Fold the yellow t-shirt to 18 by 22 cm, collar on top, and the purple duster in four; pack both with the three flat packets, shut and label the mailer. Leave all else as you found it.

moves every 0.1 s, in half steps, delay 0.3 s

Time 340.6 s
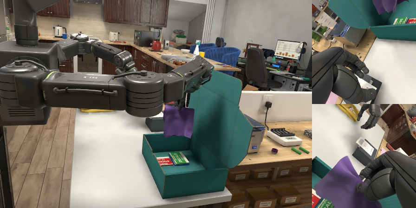C518 R530574467500600500470500595002t514535603i518550605m503548605r489546603l476546592e497538386 L488585525500600500402500522030t512482604i518439606m504440606r489439602l477437592e400531568

hold
hold
hold
hold
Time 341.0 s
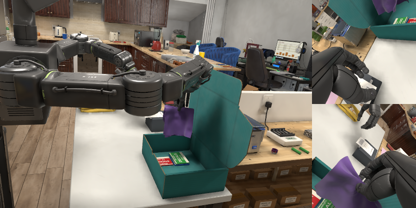C518 R531574468500600500470500595002t514535603i518550605m503548605r489546603l476546592e497538386 L488585525500600500402500522030t512482604i518439606m503440606r489439602l477437592e401531568

hold
hold
hold
hold
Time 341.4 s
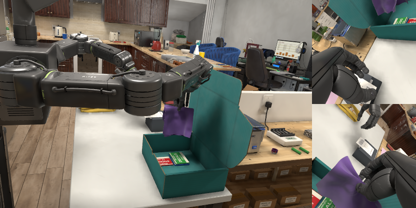C518 R530574468500600500470500595002t514535603i518550605m503548605r489546603l476546592e497538386 L488585525500600500402500522030t512482604i518439606m503440606r489439602l477437592e400531568

hold
hold
hold
hold
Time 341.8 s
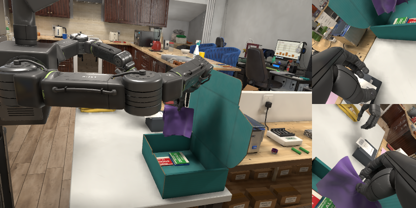C518 R530574468500600500470500595002t514535603i518550605m503548605r489546603l476546592e497538386 L488585525500600500402500522030t512482604i518439606m503440606r489439602l477437592e401531568

hold
hold
hold
hold
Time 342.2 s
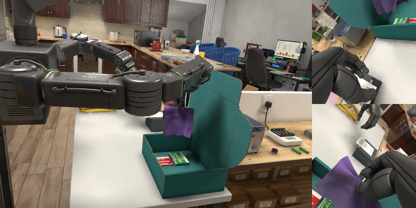C518 R530574468500600500470500595002t514535603i518550605m503548605r489546603l476546592e497538386 L488585525500600500402500522030t512482604i518439606m503440606r489439602l477437592e401531568

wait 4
R501502486
R504506470
R510514449
R514520436
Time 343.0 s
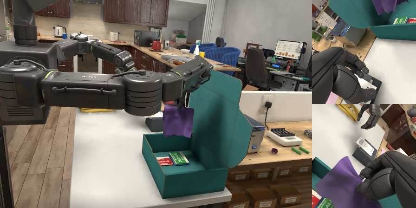C518 R530574468500600500470500595002t514535603i518550605m503548605r489546603l476546592e497538386 L488585525500600500402500522030t512482604i518439606m503440606r489439602l477437592e401531568

R516526426
R517528422
R516530424
R516534426e490510455
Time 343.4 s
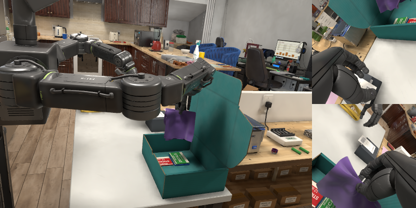C518 R532576461500600500470500595002t514535603i518550605m503548605r489546603l476546592e496540381 L488585525500600500402500522030t512482604i518439606m503440606r489439602l477437592e400531568

R518536428500502500500e490500457
R518538428e489500461
R518538428e492504468
R517542430
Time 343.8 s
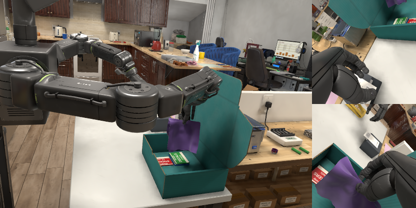C518 R535581449500600500470500595002t514535603i518550605m503548605r489546603l476546592e495543373 L488585525500600500402500522030t512482604i518439606m503440606r489439602l477437592e400531568

R516544434
R516548436
R515546442
R512544447
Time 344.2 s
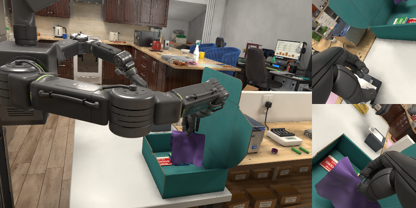C518 R539588436500600501471499596002t514535603i518550605m503548605r489546603l476546592e492544365 L488585525500600500402500522030t512482604i518439606m503440606r489439602l477437592e401531568

R510536459
R506528471
R503526482
R500526492498500500500
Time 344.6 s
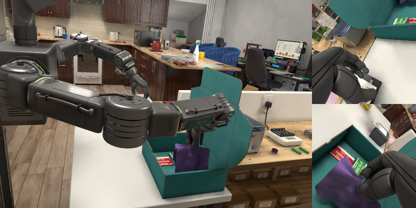C518 R541595428500600501471499596002t514535603i518550605m503548605r489546603l476546592e491547362 L488585525500600500402500522030t512482604i518439606m503440606r489439602l477437592e401531568

R498532500
R495536505
R493532515496500499500
R489526526494500497500
